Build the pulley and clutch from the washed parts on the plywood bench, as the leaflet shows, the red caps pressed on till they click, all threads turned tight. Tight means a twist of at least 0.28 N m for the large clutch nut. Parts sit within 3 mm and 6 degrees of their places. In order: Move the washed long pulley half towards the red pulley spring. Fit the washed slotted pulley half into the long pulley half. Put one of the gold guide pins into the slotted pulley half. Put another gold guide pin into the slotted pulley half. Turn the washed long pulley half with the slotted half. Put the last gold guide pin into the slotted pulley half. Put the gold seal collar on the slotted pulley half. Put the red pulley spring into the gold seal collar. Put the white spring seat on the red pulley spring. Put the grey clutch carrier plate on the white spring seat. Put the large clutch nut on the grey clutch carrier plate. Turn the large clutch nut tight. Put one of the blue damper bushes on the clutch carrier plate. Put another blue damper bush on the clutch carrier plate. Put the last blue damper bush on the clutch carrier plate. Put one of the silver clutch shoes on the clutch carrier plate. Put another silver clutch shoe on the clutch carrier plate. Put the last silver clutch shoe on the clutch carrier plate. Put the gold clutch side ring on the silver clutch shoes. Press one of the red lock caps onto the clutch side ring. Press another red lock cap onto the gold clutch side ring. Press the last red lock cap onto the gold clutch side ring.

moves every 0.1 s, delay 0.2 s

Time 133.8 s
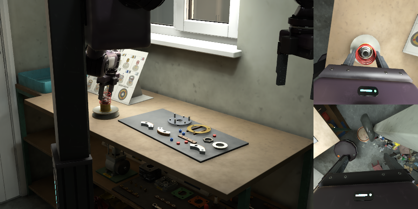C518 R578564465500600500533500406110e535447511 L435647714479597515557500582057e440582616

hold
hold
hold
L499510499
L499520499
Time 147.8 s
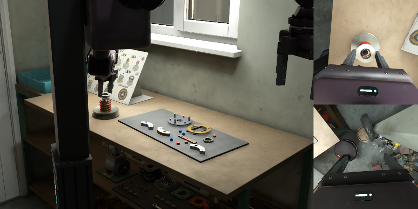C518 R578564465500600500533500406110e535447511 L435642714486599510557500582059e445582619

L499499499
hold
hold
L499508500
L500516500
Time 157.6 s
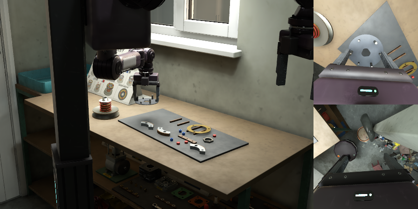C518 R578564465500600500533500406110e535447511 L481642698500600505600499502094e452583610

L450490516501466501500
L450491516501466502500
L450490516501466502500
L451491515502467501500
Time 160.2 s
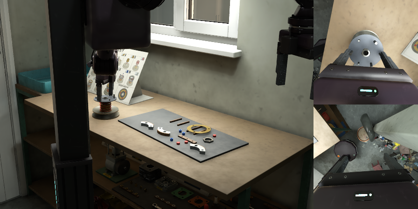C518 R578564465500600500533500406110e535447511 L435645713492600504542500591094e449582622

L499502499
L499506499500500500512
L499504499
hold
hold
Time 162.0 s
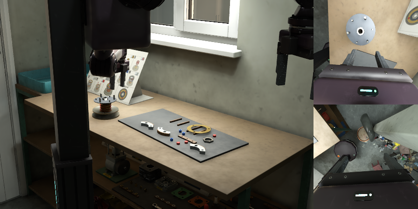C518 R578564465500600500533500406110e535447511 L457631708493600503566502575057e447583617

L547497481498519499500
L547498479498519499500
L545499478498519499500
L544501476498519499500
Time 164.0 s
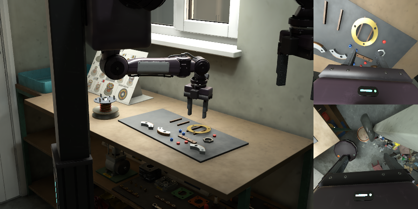C518 R578564464500600500533500406110e535447511 L544647642499600500582501442057e460583615

L513523478499511499500
L506520488499506499500
L501514495
L499508500
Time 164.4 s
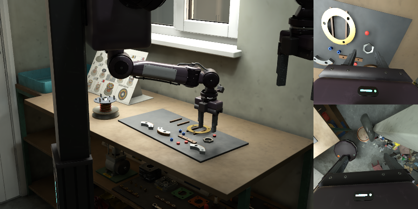C518 R578564464500600500533500406110e535447511 L552656630499600500568501427057e465582616

L499504501
L499502500500500500500
hold
hold
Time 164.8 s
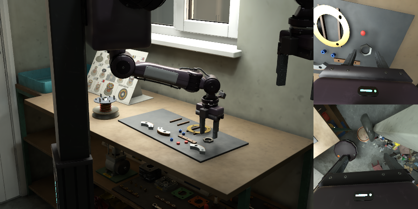C518 R578564464500600500533500406110e535447511 L552660629500600500568500426057e465582617

hold
hold
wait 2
L498499502
hold
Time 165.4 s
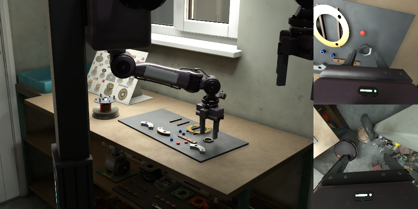C518 R578564464500600500533500406110e535447511 L552660629500600500568500426057e465582617

hold
hold
L499508500500504500500
L499516501500507500500e507498509
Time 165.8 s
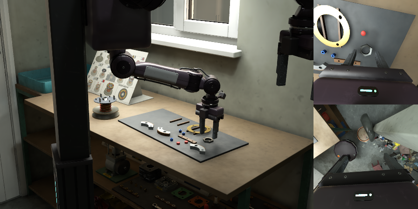C518 R578564464500600500533500406110e535447511 L552660629500600500568500426057e465582617

L499513501500505499500
L500506501
hold
hold
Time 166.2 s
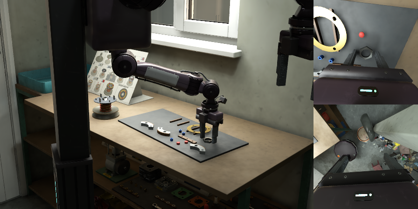C518 R578564464500600500533500406110e535447511 L552665629500600500562500422057e467582619

L498499500500500500460
L498499500500500500460
L499500500500500500460
hold
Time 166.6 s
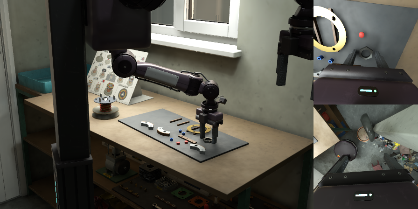C518 R578564464500600500533500406110e535447511 L552665629500600500562500422057e467582619

L499499501500500500460
L499499501500500500490
L499498500499500500490
L499492500499500500490
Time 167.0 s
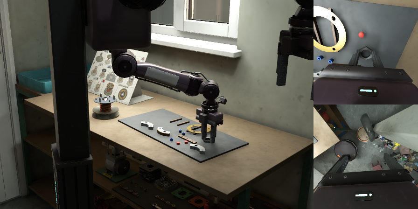C518 R578564464500600500533500406110e535447511 L552666629500600501562501422038e467582619

L498486500
L498487500
L499492500
L499496501
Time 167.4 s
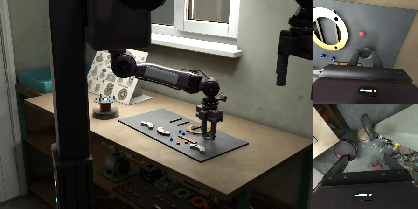C518 R578564464500600500533500406110e535447511 L552661629500600500562500422038e466582618

hold
hold
hold
L499499500
hold
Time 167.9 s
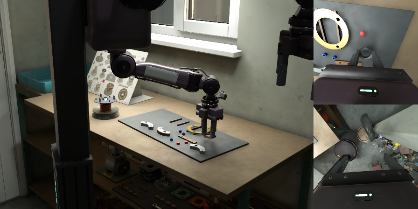C518 R578564464500600500533500406110e535447511 L552660629500600500562500422038e466582618

hold
L497486503500498500500
L495473508500496500500
L490474516501492500500
L485481524501488500500
L480483534500483501500
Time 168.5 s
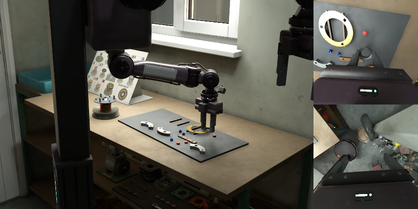C518 R578564464500600500533500406110e535447511 L550652633500600500567500426038e462582616

L476482541500478501500
L473482543501477501500
L471483543501477501500
L468484542501477501500
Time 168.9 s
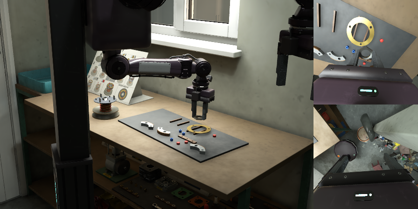C518 R578564464500600500533500406110e535447511 L541644649499600501586501450038e458583614

L467484540501477500500
L465486538501477500500
L464487537500477501500
L462488537500477501500
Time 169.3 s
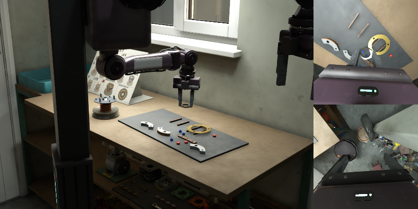C518 R578564464500600500533500406110e535447511 L526638667498600501599502483038e454583613

L460489536501476501500
L458491534501476501500
L457492532501477501500
L456493530501477500500
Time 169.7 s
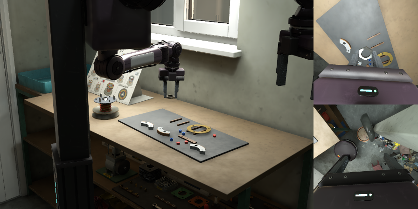C518 R578564465500600500533500406110e535447511 L509633683497600500598503520038e453583613

L455495528500477500500
L454497526500476500500
L453498525501476501500
L451500523501476500500
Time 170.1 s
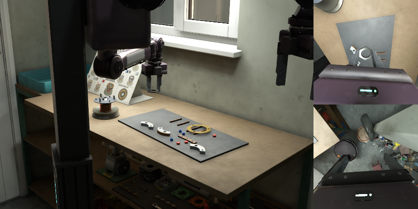C518 R578564465500600500533500406110e535447511 L490631696497600499585503553038e453583615

L450501521501476500500
L450502518501476500500
L450503516501476500500
L449504514500476499500
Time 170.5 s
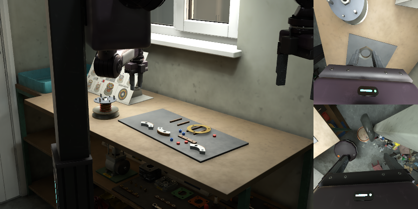C518 R578564465500600500533500406110e535447511 L468632705498600499560502580038e452583618

L448505513501475499500
L449507511501475500500
L453510508501478500500
L465513506501484500500
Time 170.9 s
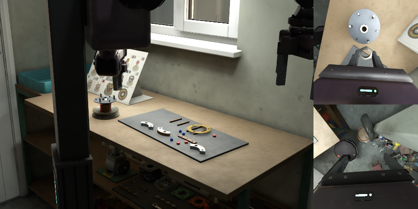C518 R578564465500600500533500406110e535447511 L446634711500600499526501597038e452582622

L479515503500490500500
L490514501500495500500
L496510500
L499507499
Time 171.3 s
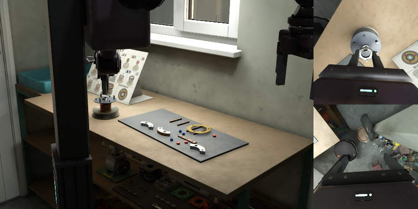C518 R578564465500600500533500406110e535447511 L436641714500600500508500600038e452582626

L499504499
L499502499
hold
hold
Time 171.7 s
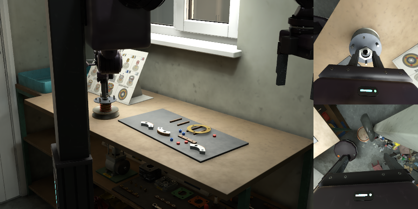C518 R578564465500600500533500406110e535447511 L435643714500600500508500600038e453582626

hold
hold
L500499499
L500499498
L500499498
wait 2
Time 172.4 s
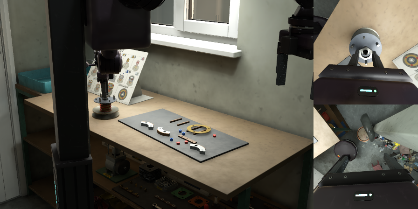C518 R578564465500600500533500406110e535447511 L436643713500600500508500600038e453582626

L499504499
L499509499
L499507500
L499504500
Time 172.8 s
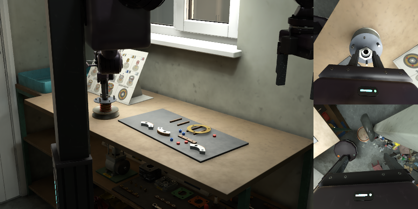C518 R578564465500600500533500406110e535447511 L436645713500600500508500600038e453582626

hold
hold
hold
L500500499501504500500
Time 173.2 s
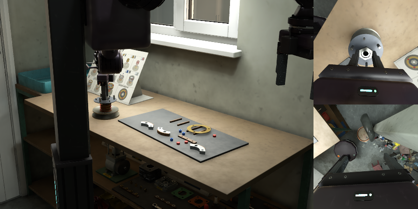C518 R578564465500600500533500406110e535447511 L435646713500600500508500600038e453582626

L499500499501524500500
L499500499500546500500
L499500499501555500500
L499500499501557500500
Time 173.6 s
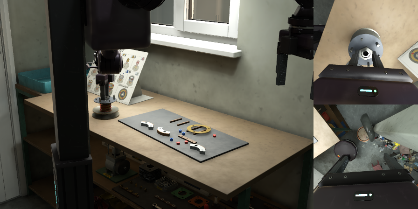C518 R578564465500600500533500406110e535447511 L435646713500600500543500590038e452582625

L499500499500557500500
L499500499500557500500
L499500500500557500500e490498505
L499500500500557500500
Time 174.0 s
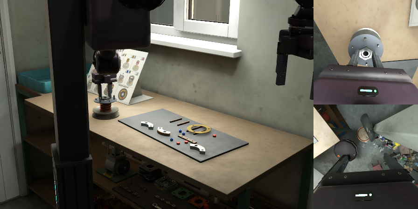C518 R578564465500600500533500406110e535447511 L435646713500600500597500526038e450582625

L499500500500557500500
L499500500500557500500
L499500500500557500500
L499500500500557500500
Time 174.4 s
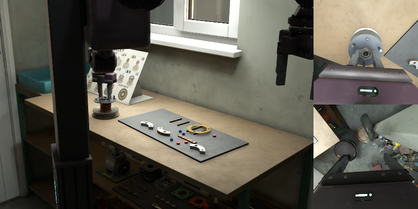C518 R578564465500600500533500406110e535447511 L435646713500600500582500442038e446581628

L499500500500556500500
L499500500500556500500
L499500501500557500500
L499500501500557500500
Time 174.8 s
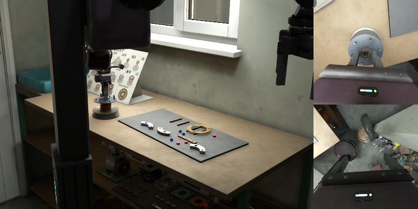C518 R578564465500600500533500406110e535447511 L435646713500600500509500400038e438578633

L499500501500557500500
L500500500500557500500
L500500500500557500500
L500500500500557500500e477485509
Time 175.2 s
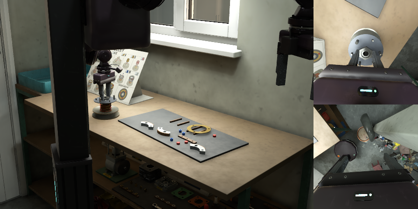C518 R578564465500600500533500406110e535447511 L435647713500600500429500429038e426572638

L500500500501557500500
L500500500500557500500e482484509
L500500500500557500500
L500500500500553500514e486485508
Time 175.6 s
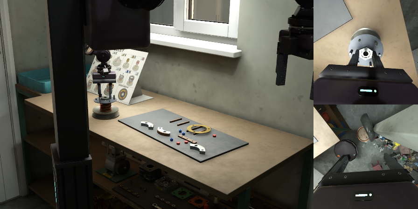C518 R578564465500600500533500406110e535447511 L435647713500600500400500509038e416565642

L500500500500533500500
hold
hold
L499499499500496500500
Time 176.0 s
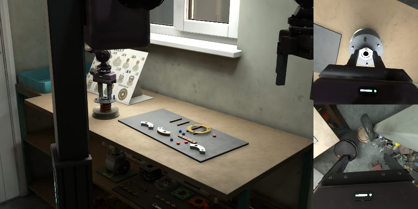C518 R578564465500600500533500406110e535447511 L436647713500600500418500557052e412561645

L498498499500476500500
L498498499501454500500e512514492
L499499499501444500500
L500500499500443500500e520517491
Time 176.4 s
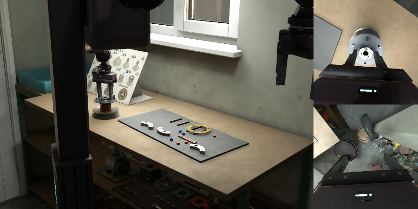C518 R578564465500600500533500406110e535447511 L435647714500600500403500524052e415564643

L500499500500443500500
L499500499500443500500e523516492
L499500499500443500500
L499500498500443500500
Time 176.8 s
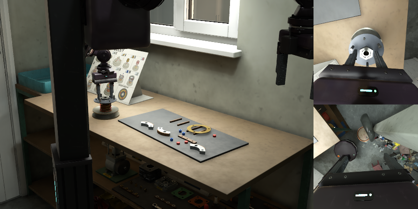C518 R578564465500600500533500406110e535447511 L435647714500600500419500441052e423571639

L499499499500443500500e528513491
L499499499500443500500
L499499499500443500500
L499499499500443501500
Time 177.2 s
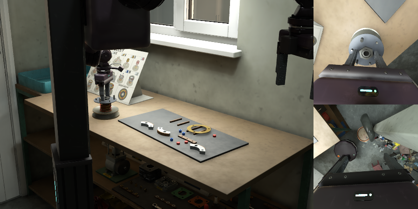C518 R578564465500600500533500406110e535447511 L435647714501600500494500400052e435577634

L500499499500444500500
L500499499500444500500
L499499499500443500500
L499499499500443500500
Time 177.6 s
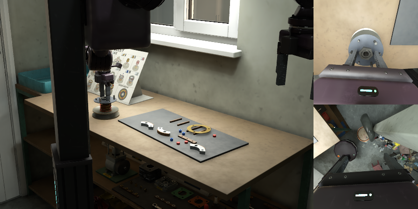C518 R578564465500600500533500406110e535447511 L435647713500600500572500431052e444580629

L499500499500444500500
L499500500500444501500
L500499500500444501500
L500499500500443500500
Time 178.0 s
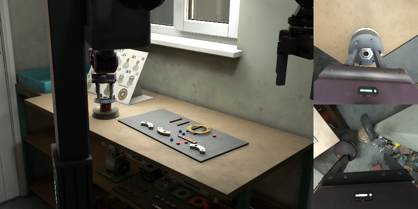C518 R578564465500600500533500406110e535447511 L435647713500600500599500511052e449581626

L499499499500443500500
L499499499500443500500
L499500499500444500500
L499500500500448500500
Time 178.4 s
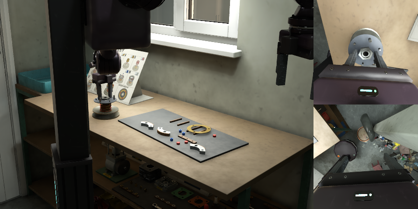C518 R578564465500600500533500406110e535447511 L435646713501600500555500583052e452582625

L499499500500468500500
L499499500500489501500
hold
hold
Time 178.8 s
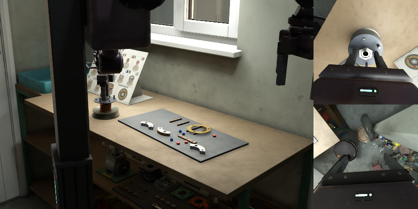C518 R578564465500600500533500406110e535447511 L436646713500600500508500600052e453582626

L499499499500500500460
L499499499500500500460
L499500499500500500460
L500500499500501499460
L500500500500501499461
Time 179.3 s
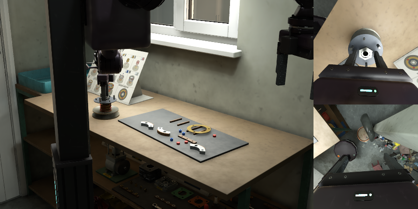C518 R578564465500600500533500406110e535447511 L435646713500600500507500600043e453582626

L500500500500500500500
L499500500501504500500
L499500500500524500500
L500500500500546500500
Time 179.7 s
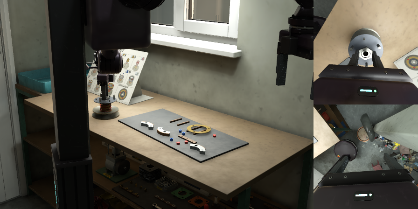C518 R578564465500600500533500406110e535447511 L435646713500600500509500600038e453582626

L500500500501555500500
L499500500500557500500
L499500499500557500500
L499500499500557500500
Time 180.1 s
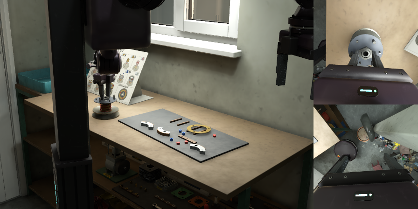C518 R578564465500600500533500406110e535447511 L435646713500600500569500572038e451582625

L499500499500557500500
L499500499500557500500
L499500499500557500500
L499500499500557500500e486497510
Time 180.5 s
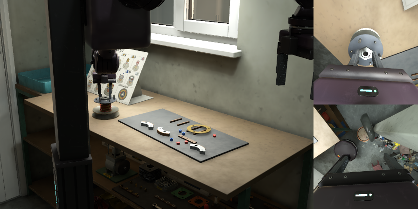C518 R578564465500600500533500406110e535447511 L435646713500600500600500493038e448581626

L499500500500557500500
L499500500500557500500
L499500500500557500500
L499500500500556500500
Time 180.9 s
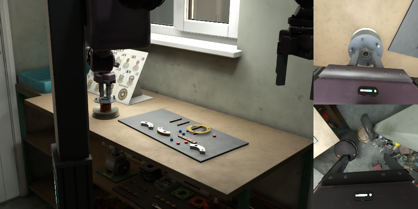C518 R578564465500600500533500406110e535447511 L436646713500600500558500419038e442580631

L499500500500556500500
L499500500500557500500
L499500500500557500500
L499500500500557500500e473485509
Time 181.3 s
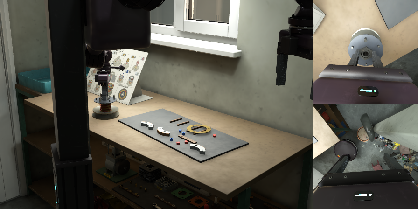C518 R578564465500600500533500406110e535447511 L436647713500600500476500403038e431575636

L499500500500557500500
L499500500500557500500e478485509
L499500500501557500500
L499500500500557500500e482484509
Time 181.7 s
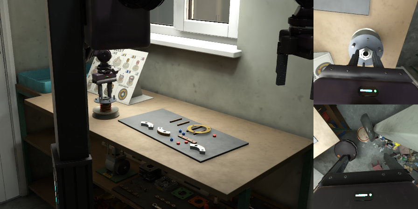C518 R578564465500600500533500406110e535447511 L436647713500600500410500456038e420569640

L499500500500557500500
L499500500501553500514
L499500500500532500500e492492505
L499500500500511500500
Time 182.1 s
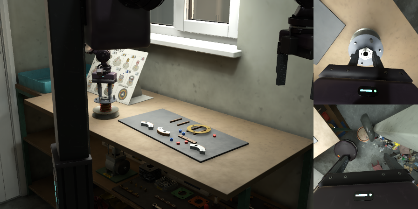C518 R578564465500600500533500406110e535447511 L435647713500600500408500540038e412561644

hold
hold
hold
L500498500500496500500
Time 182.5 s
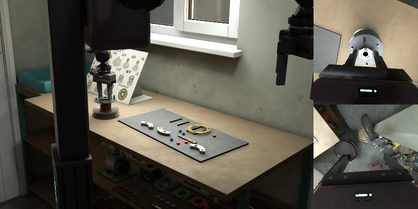C518 R578564465500600500533500406110e535447511 L435647713500600500418500557052e412561644

L500498499500476500500
L500499499500454500500e513514492
L500500499500444500500
L500499499500443500500e519517490
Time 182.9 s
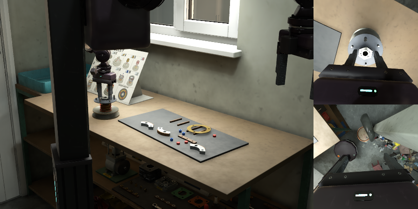C518 R578564465500600500533500406110e535447511 L435647713500600500406500535052e414564643

L499499499500443500500
L499500499500443500500e522516491
L499500499500443501500
L500499499500443500500
